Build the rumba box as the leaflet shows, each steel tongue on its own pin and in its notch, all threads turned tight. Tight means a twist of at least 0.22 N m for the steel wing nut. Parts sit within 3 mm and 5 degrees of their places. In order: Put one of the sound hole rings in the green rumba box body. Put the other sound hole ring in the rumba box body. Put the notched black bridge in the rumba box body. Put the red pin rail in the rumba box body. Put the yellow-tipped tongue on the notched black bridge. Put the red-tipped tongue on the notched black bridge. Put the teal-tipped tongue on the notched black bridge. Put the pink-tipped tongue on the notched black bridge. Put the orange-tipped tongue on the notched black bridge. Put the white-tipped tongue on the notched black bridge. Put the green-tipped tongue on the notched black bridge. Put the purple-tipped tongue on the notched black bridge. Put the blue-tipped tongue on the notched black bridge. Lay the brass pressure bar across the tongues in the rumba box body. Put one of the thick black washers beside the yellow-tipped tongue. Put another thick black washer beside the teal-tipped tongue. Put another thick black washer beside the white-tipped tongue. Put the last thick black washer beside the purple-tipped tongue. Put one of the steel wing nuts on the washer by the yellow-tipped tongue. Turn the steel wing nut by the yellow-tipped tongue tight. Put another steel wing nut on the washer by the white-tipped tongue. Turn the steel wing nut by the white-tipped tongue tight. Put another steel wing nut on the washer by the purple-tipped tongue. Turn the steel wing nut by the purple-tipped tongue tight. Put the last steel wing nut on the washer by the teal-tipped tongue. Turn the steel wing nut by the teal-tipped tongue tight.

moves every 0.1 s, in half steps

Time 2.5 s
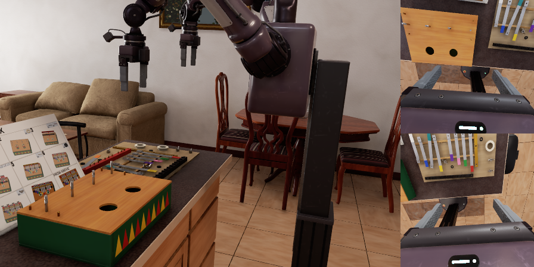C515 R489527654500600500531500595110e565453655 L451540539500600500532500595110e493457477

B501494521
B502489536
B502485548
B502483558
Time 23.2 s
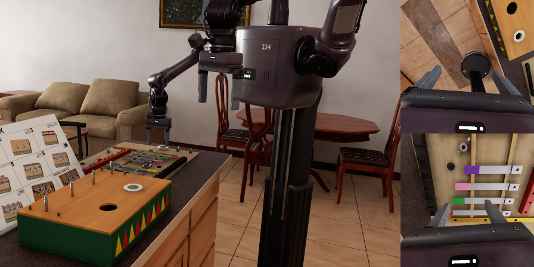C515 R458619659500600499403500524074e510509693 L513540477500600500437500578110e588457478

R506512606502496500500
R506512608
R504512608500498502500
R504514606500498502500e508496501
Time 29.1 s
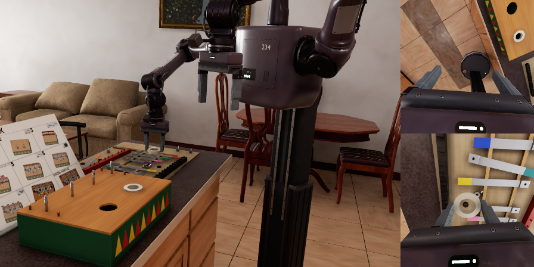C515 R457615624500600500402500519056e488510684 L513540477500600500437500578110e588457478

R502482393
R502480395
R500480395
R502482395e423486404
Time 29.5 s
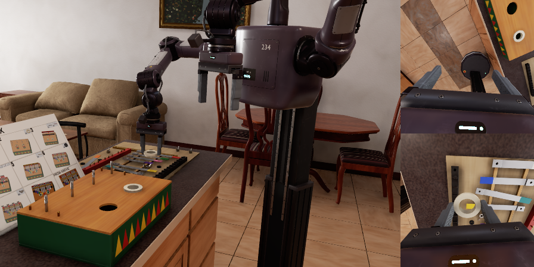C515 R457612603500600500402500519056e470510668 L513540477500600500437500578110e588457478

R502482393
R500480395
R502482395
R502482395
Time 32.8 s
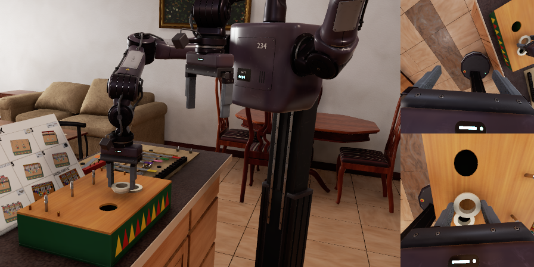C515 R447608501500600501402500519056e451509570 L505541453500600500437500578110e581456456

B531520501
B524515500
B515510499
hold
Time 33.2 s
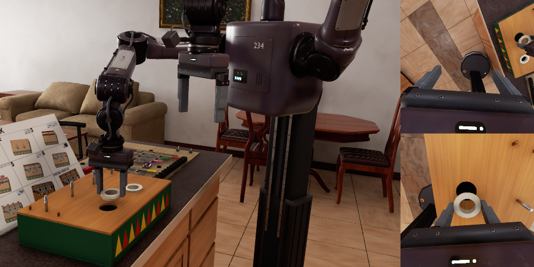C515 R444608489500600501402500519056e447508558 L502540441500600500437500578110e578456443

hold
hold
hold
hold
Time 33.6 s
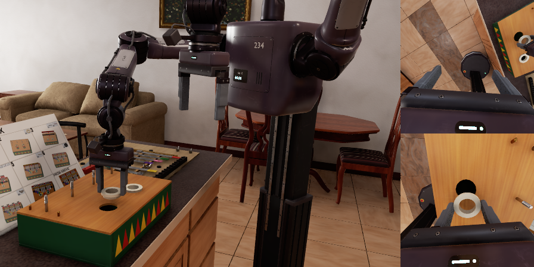C515 R444607490500600500402500519056e447509558 L502539443500600500437500578110e578456444

hold
hold
hold
hold
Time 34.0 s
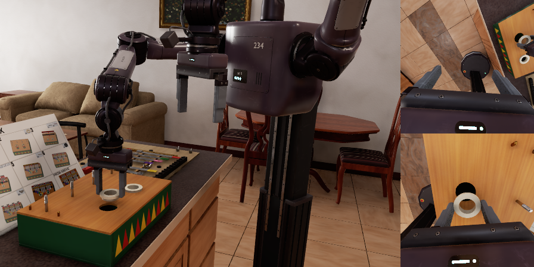C515 R443608489500600500402500519056e447509557 L502540441500600500437500578110e577456443

hold
R501500492
R497506479
R498508475
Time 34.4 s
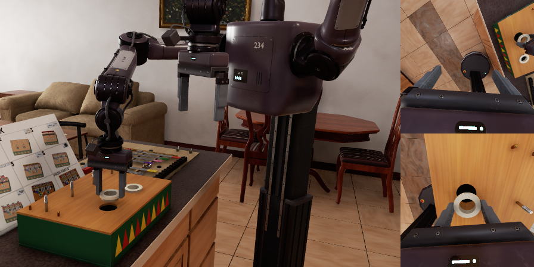C515 R443608487500600500402500519056e448509555 L502540442500600500437500578110e577456443

R497506477
R500502488
hold
hold
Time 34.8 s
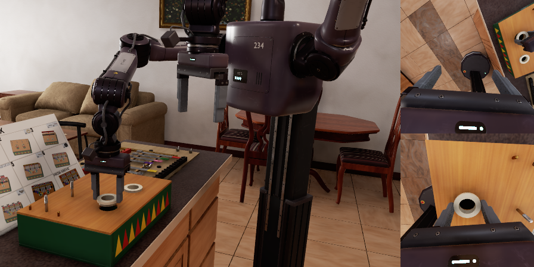C515 R443609483500600500402500519056e450510552 L502540441500600500437500578110e577456443

hold
hold
hold
R502510502
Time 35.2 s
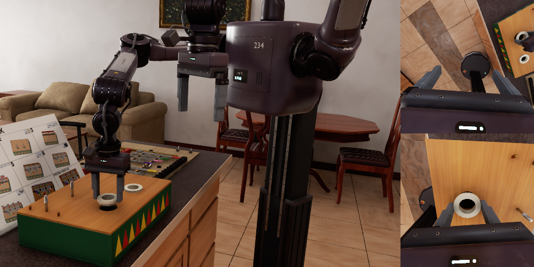C515 R443609484500600500402500519056e450510552 L502540442500600500437500578110e577456443

R501518504
R501518506
R501512504
R502510502
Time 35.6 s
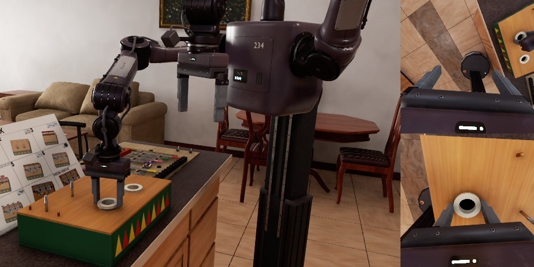C515 R443613484500600500402500519056e450512551 L502540442500600500437500578110e577456443

R502510502
hold
R502502502
hold
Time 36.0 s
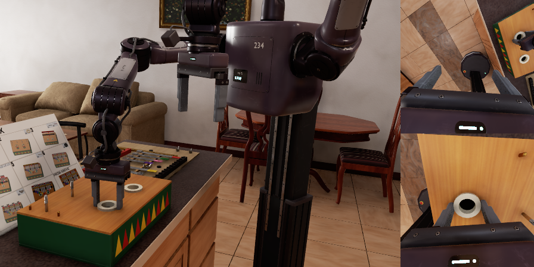C515 R443615484500600500402500519056e450513551 L502540442500600500437500578110e577456443

hold
R501498504500500500512
hold
hold
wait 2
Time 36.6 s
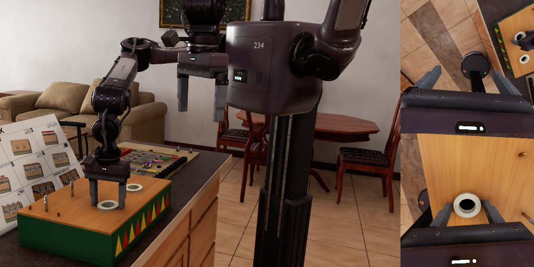C515 R443615484500600500402500519068e450513551 L502540442500600500437500578110e577456443

hold
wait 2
R503476507
R504456513
R507456533500502500500
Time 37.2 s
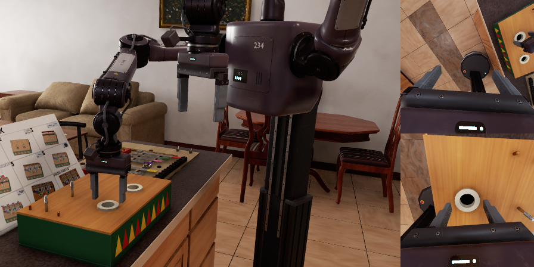C515 R443610485500600500402500519068e449511553 L502540441500600500437500578110e577456443

R514468557
R519478578500502500500e474480565
R521484590500504500472
R523490601
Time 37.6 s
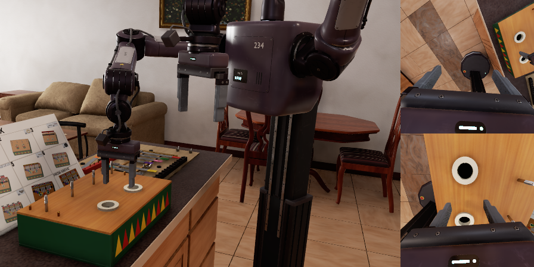C515 R447604503499600500402499522068e444507568 L502540442500600500437500578110e577456443

R524492607500504498500
R526494609
R526494609500504500500
R526496609e506494596 Le490502500
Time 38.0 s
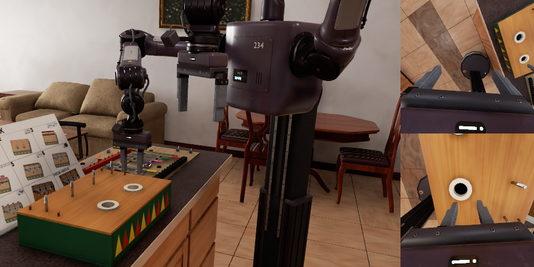C515 R453603527499600499403500525040e442506591 L502540442500600500437500578110e577456443

R526496607502504500500
R526498607
R528504607500504498500
R526512607
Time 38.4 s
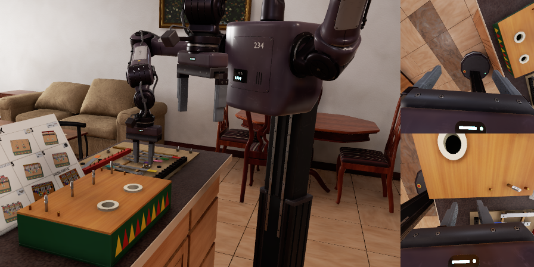C515 R457603547500600500404500527040e447506615 L502540442500600500437500578110e577456443

R526520607500504500500
R527526605
R525530601502502500500
R525532603502502500500
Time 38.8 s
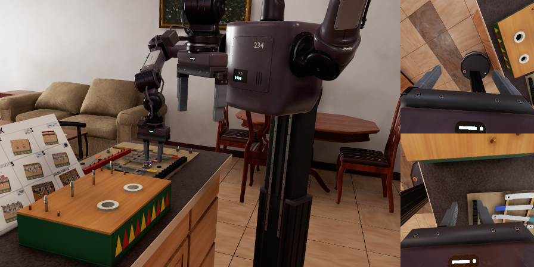C515 R463610573500600500404500529040e462509638 L502540442500600500437500578110e577456443

R525532603500504500500
R527530601500504500500e608498575
R527530603e612494561
R525530601500502500500e608488547
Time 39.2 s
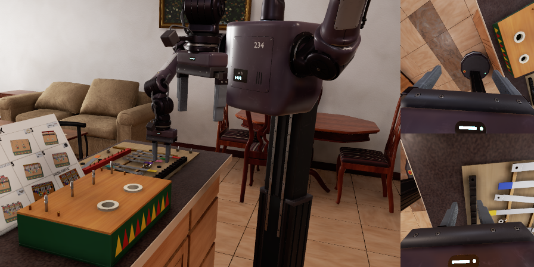C515 R469617596500600500405500531040e487508655 L502540442500600500437500578110e577456443

R525530603500504500500
R525532601
R524530597500502502500
R520526582e558484507
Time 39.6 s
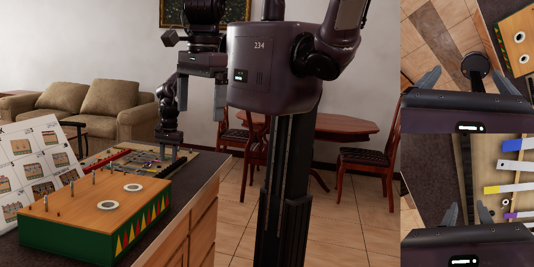C515 R474624618500600500406500534040e506503660 L502540442500600500437500578110e577456443

R517518561502502500500 Le496500501
R509508534
R504502511 L502500498
hold
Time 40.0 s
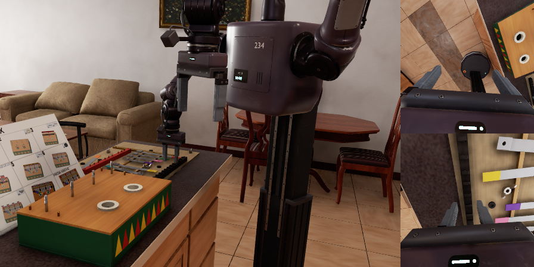C515 R475626624500600500406500534040e510501660 L502540442500600500437500578110e576456443

hold
hold
hold
R504498499
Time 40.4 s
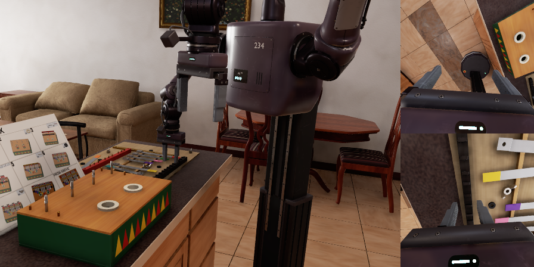C515 R475626624500600501406500534040e511501660 L502540442500600500437500578110e576456443

hold
R504498499
hold
hold
R500518502e490516500
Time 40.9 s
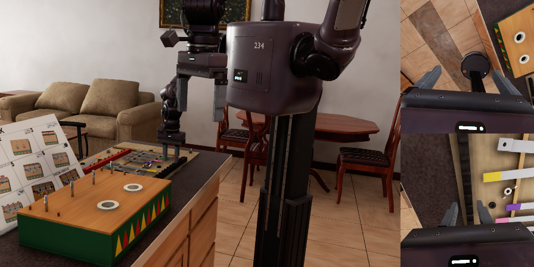C515 R475627624500600501406500534040e511501660 L502540442500600500437500578110e576456443

R497538504e480524499
R498544502e464524497
R500540500e456514493
R502526500e461502492
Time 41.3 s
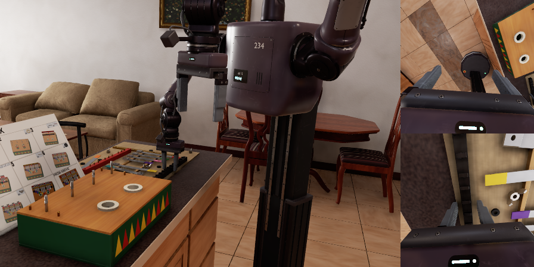C515 R474636624500600501406500534040e504505660 L502540442500600500437500578110e576456443

R504510499e471494494
hold
R502498500498500502500
hold
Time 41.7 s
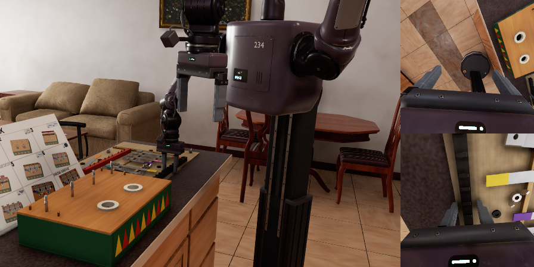C515 R475637624500600500406500534040e501505659 L502540442500600500437500578110e577456443

R502498500500500500460
hold
hold
hold
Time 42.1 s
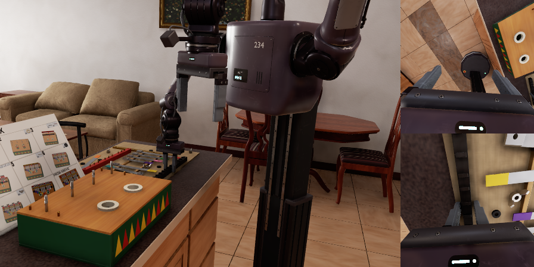C515 R475637624500600500406500534028e500505659 L502540442500600500437500578110e576456443

hold
hold
hold
hold
R503476496e504486501
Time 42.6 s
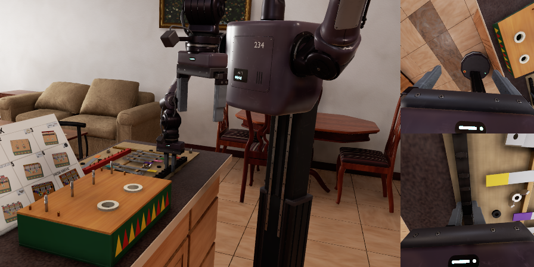C515 R475636624500600500406500534019e500505659 L502540442500600500437500578110e576456443

R500450488e508470499
R491434466
R481428440
R473426425
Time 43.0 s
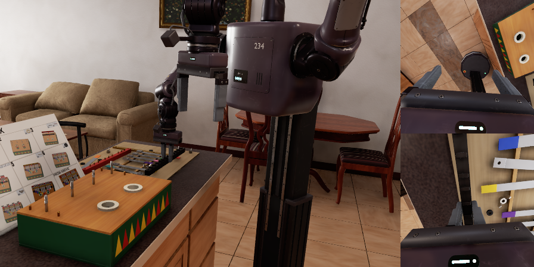C515 R471622615500600500406500534019e502499659 L502540442500600500437500578110e577457443

R469432421500498500500
R468438416
R469446412
R467456408
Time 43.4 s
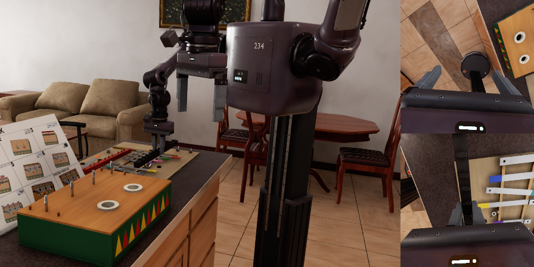C515 R463609596500600500406500533019e492503657 L502540442500600500437500578110e576457444

R466464404
R464470400
R462474399
R463478397500498500500
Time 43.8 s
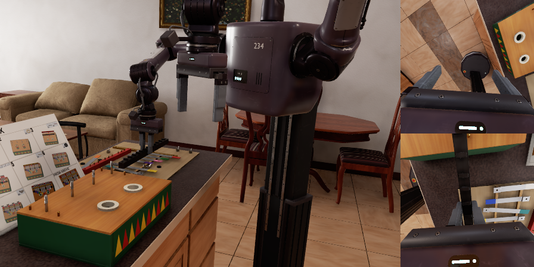C515 R455603574500600500406500533019e469508644 L502540442500600500437500578110e577457444

R464480400e410504410 Le496498499
R464478400
R462478399
R466484400
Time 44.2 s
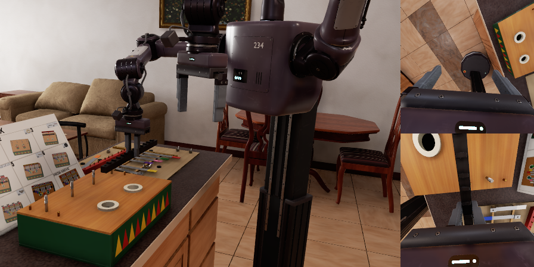C515 R447599555500600500405500533019e452509624 L502540442500600500437500578110e577456443

R464486400e451488398
R465492398498498502500e460472391 Le496500501
R463496397e470476392
R464506402e480490392
